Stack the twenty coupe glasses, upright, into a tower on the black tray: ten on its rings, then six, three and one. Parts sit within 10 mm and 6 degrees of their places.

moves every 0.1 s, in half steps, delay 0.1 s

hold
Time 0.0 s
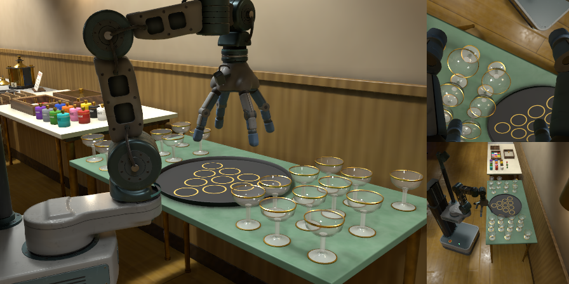C515 R510566502500600500461500592160t500407658i593500658m500593658r407500658e446510477

Ri503500499r497500499
Ri511500495r489500495
Ri518500490r482500490
Ri521500487r479500487
hold
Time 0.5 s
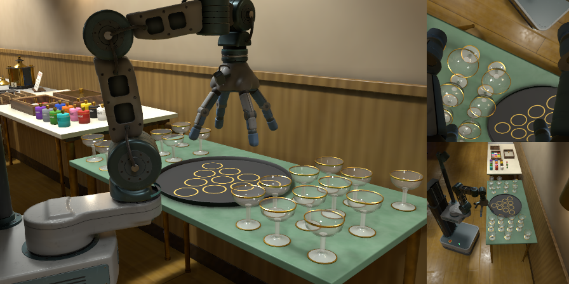C515 R510566502500600500461500592160t500407658i609500649m500593658r391500649e446510477

Ri512500491r488500491
Ri509500493r491500493
Ri507500494r493500494
hold
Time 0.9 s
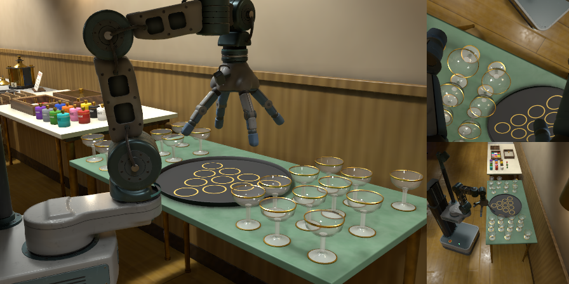C515 R510566502500600500461500592160t500407658i622500640m500593658r378500640e446510477

R500496500
R500486500e500486500
R500474500e500472500
R500460500e500460500
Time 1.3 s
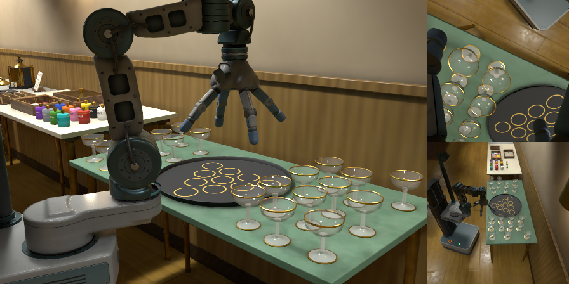C515 R510564502500600500461500592160t500407658i624500638m500593658r376500638e446508477

R500448500e498456499
R500442500e498454499
R498446499e498454499
R500448500e498456499
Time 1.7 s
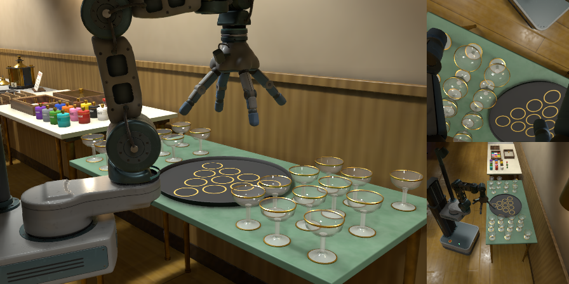C515 R510553502501600499461501592160t500407658i624500638m500593658r376500638e446498477

R500452500e500454500
R500452500e502454501
R500452500e502454501
R500452500e502454501
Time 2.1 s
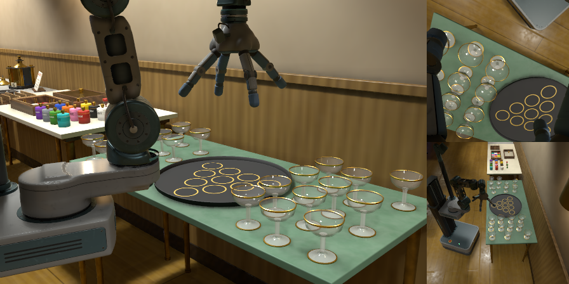C515 R510543502501600499461501592160t500407658i624500638m500593658r376500638e446488477

R498452499e502454501
R498452499e502454501
R500454500e504454502
R500460500e506454502
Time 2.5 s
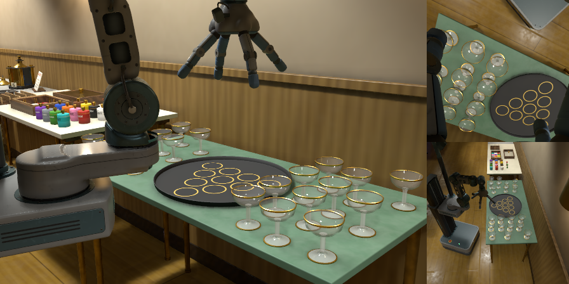C515 R510533502501600499461501592160t500407658i624500638m500593658r376500638e446478477

R500472500e504462502
R501486498e502480501
hold
hold
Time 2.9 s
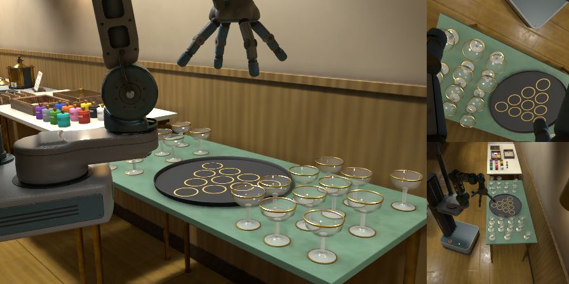C515 R510529502500600500461500592160t500407658i624500638m500593658r376500638e446473477

hold
hold
B501500501
B508500507
B518500516
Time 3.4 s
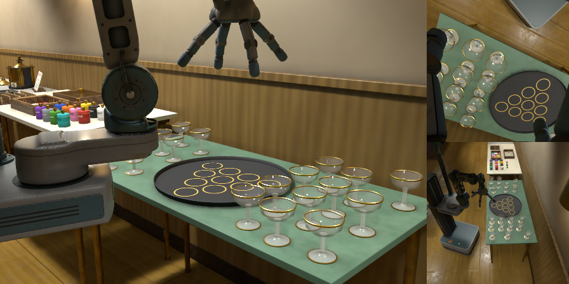C515 R511529503500600500460500592160t500407658i624500638m500593658r376500638e447473478

B529501527
R502502505 B540501537
B549502544
B556503549
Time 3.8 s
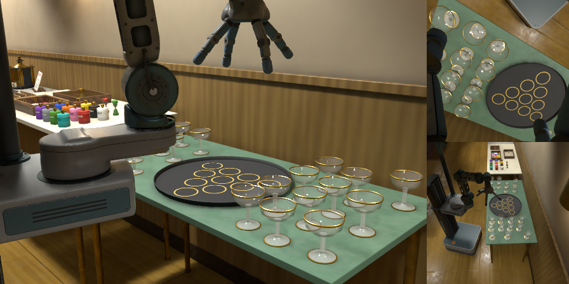C515 R520529522500600500451500587160t500407658i624500638m500593658r376500638e460473490

B561503554
B564503555
B565503557
B564504557
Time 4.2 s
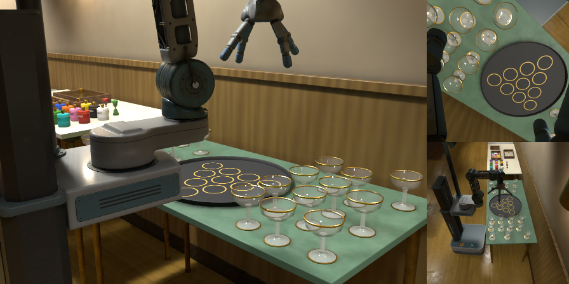C515 R533529554500600500437500578160t500407658i624500638m500593658r376500638e478473512

B562503555
R498498499 B557503549
B550502543
B541502536
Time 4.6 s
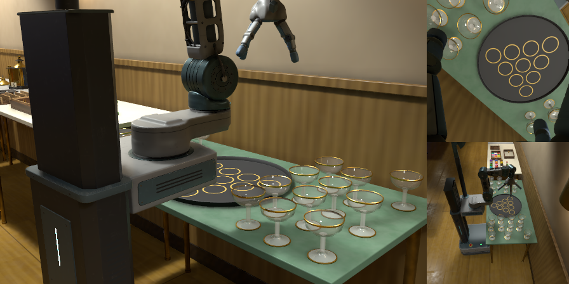C515 R538529585500600500426500567160t500407658i624500638m500593658r376500638e491473535

B531501526
B521501517
R500500496 B510501507
hold
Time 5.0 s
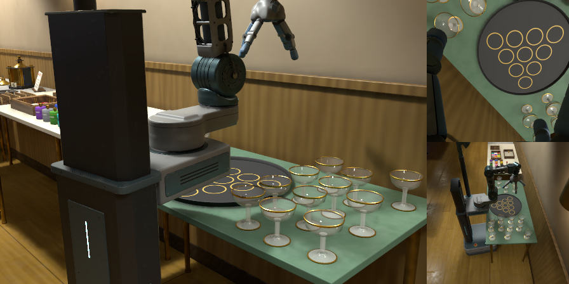C515 R540529597500600500422500562160t500407658i624500638m500593658r376500638e495473544

hold
hold
hold
R505504504t500509500m500491500e498502490 B500500500
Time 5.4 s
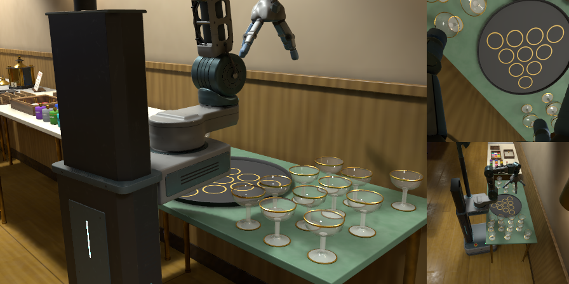C515 R540529596500600500422500563160t500407658i624500638m500593658r376500638e495473544

R507508499t500512500m500488500e494502482
R507512494t500511500m500489500e498502484
R509510493t500511499m500490499
R525528491500502500500t500511500m500489500
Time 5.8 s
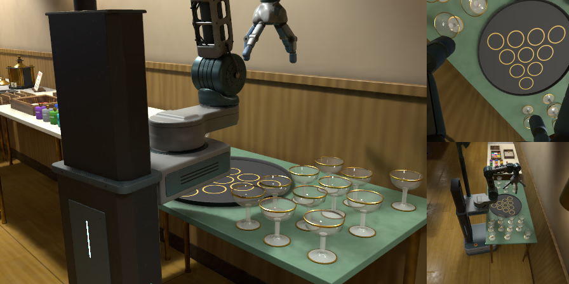C515 R542532596500600500422500562139t500421658i624500638m500580658r376500638e495473541

R544556488500504500500t500511500m500489500
R560578487500506500500t500512500m500489500
R565586484501508498500t500510500m500489500
R565590484501508498500t500504500m500496500
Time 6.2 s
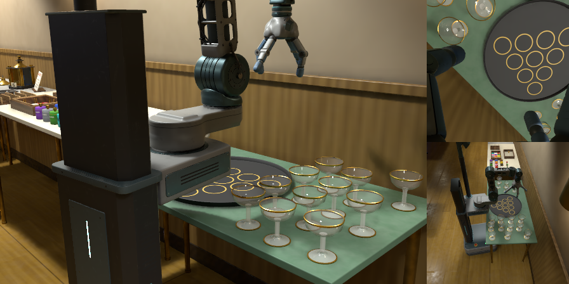C515 R553546593499600500424499566111t500436658i624500638m500567658r376500638e501472544

R564592484501508498500t500502500m500496500
R565592484501508498500t500502500i500500501r500500501
R565592484501508498500t500506500i497500503m500491500r503500503
R564592484501508498500t500501500i500500501m500498500r500500501
